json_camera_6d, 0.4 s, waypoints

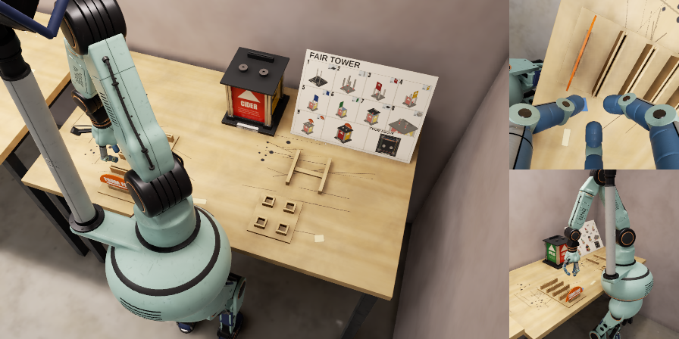R -409 -49 1352, 3 56 83, 44 -75 50, 23, tips 0 -20 146, 17 10 146, -17 10 146. Base. Camera 1252, -2 -57 -82
{"arm": {"position": [-0.409, -0.049, 1.352], "rotation": [-0.899, -0.346, 0.268, 0.437, -0.750, 0.496], "gripper": 0.023, "thumb": [0.000, -0.020, 0.146], "index": [0.017, 0.010, 0.146], "middle": [-0.017, 0.010, 0.146]}, "base": [0.000, 0.000, 0.000]}

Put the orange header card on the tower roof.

{"arm": {"position": [-0.436, 0.003, 1.388], "rotation": [-0.941, -0.283, 0.184, 0.337, -0.754, 0.564], "gripper": 0.024, "thumb": [0.000, -0.020, 0.147], "index": [0.017, 0.010, 0.147], "middle": [-0.018, 0.010, 0.146]}, "base": [0.000, 0.000, 0.000]}
